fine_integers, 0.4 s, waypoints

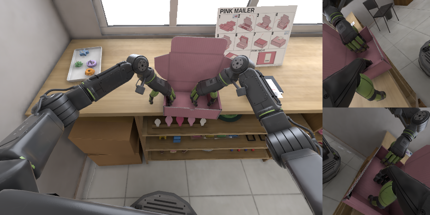R 545 -112 831, -1 -1 -100, -9 100 -1, 43, tips 16 14 124, 21 72 126, 4 72 125, -12 73 122, -28 75 109. L 531 75 822, 0 10 -99, -13 99 10, 68, tips 15 -5 125, 21 -88 126, 4 -87 125, -12 -90 122, -27 -92 108. Base. Head 8 53. Camera 93 10 1370, 60 8 -80, 14 -99 0
54475,-11185,83060,1456,-31250,105,4278,1578,1445,12363,2081,7207,12567,371,7239,12522,-1240,7326,12168,-2758,7495,10938,53053,7486,82153,-2083,31268,1616,6761,1475,-478,12488,2098,-8822,12552,367,-8656,12545,-1244,-8970,12160,-2747,-9167,10834,0,0,0,1412,9241

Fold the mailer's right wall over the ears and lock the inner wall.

54920,-10597,82832,1317,-31292,-360,5790,1452,924,12318,2083,7866,12569,370,8004,12523,-1242,7982,12169,-2762,8089,10943,53015,7573,81199,-2107,31533,2007,4629,1475,-1378,12388,2119,-7447,12443,392,-7483,12534,-1244,-7770,12160,-2740,-9309,10819,13,-4,-1,1429,9219
